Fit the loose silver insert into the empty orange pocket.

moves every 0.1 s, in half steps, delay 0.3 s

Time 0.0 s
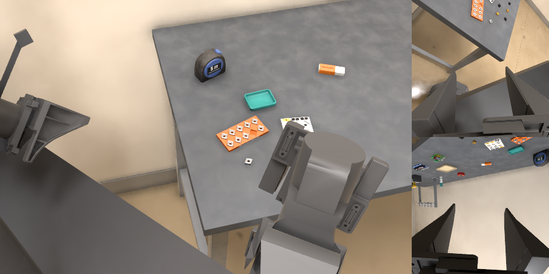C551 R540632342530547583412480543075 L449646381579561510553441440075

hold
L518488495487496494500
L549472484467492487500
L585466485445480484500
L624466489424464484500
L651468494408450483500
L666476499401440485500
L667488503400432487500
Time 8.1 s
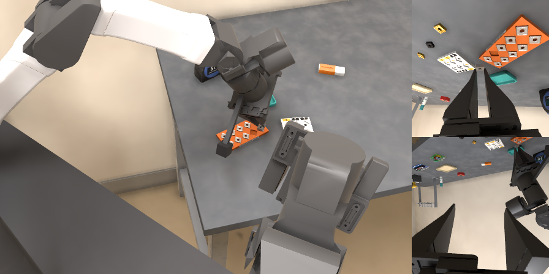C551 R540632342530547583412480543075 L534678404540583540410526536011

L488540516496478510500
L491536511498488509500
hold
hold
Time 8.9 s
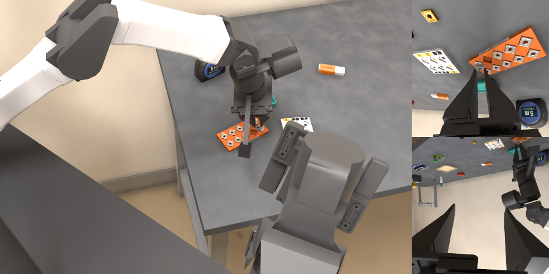C551 R540632342530547583412480543075 L533683408526587542403524510011

L468546512504502520500
L467554511503502521500
L471552509
hold
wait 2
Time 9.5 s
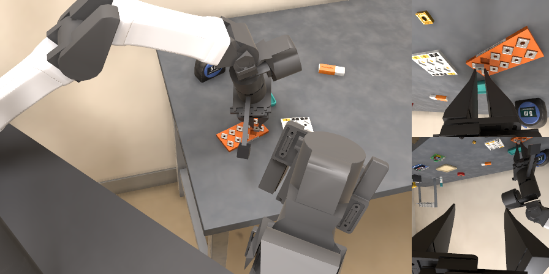C551 R540632342530547583412480543075 L532685408524588542403521511011

hold
L495508514506498502500
L504494520508498499500
L506492521510498498500
L505496518
L500516516506498502500
L495536512505500507500
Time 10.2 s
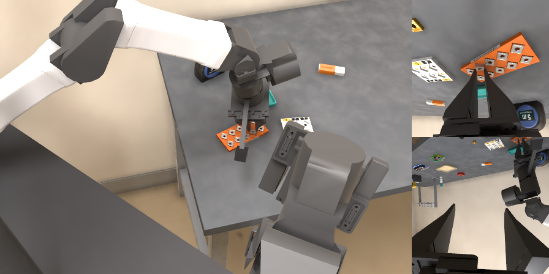C551 R540632342530547583412480543075 L530687408522588542402519511011

L492544509503500508500
L491548508
hold
L489544509
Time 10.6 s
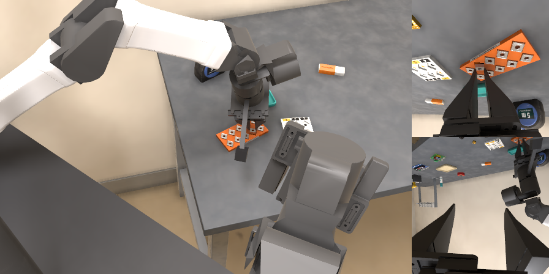C551 R540632342530547583412480543075 L530687409521587544402518511011

hold
L489544509
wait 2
L489544509502500510510
L489544509502500510504
L488544508502500510500
hold
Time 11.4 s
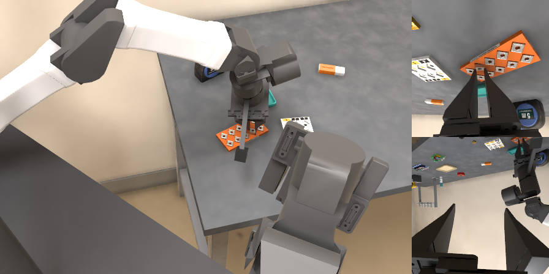C551 R540632342530547583412480543075 L530688409521588544402518511014

L495514506500500503500
L508462507502498491500
L515436508502498486500
L516430509505498486500
L514418505506498484500
L508404494506498484500
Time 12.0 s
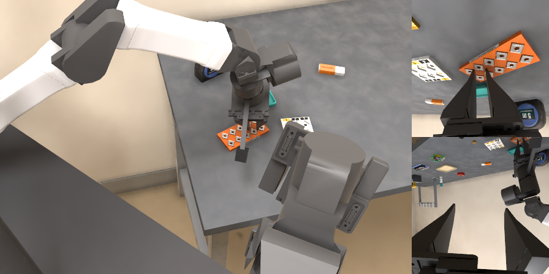C551 R540632342530547583412480543075 L531687409521587544402518511015

L493398478511496488500
L471400461514494493500
L453410445516494500500
L443424429514496505500
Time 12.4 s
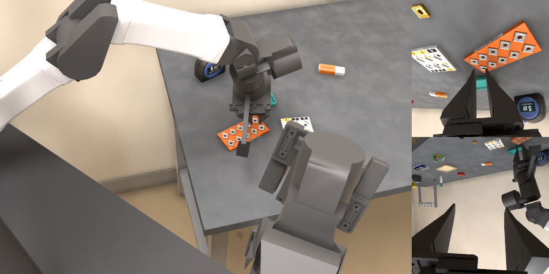C551 R540632342530547583412480543075 L532681409525586545403522512015

L446442431513498506500
L459456450509498505500
L470470474
L480478490504496501500
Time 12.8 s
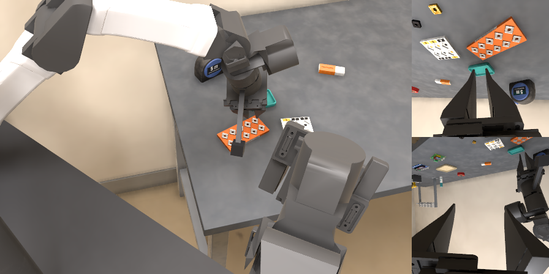C551 R540632342530547583412480543075 L528671402526583549403523512015

L484480500
hold
hold
hold
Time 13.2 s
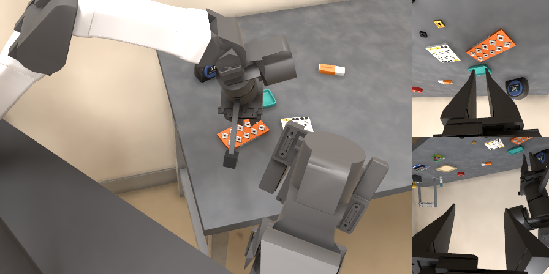C551 R540632342530547583412480543075 L526668396525583550403521513015

hold
hold
hold
hold
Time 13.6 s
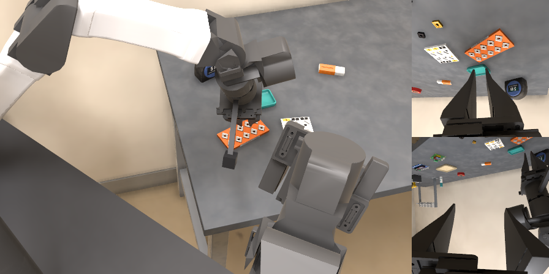C551 R540632342530547583412480543075 L525669396524583551403520513015

hold
hold
hold
hold
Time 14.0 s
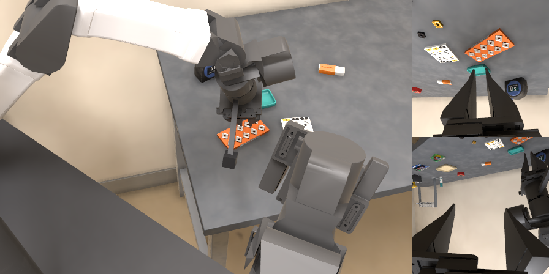C551 R540632342530547583412480543075 L525669396524583551403520513015

done
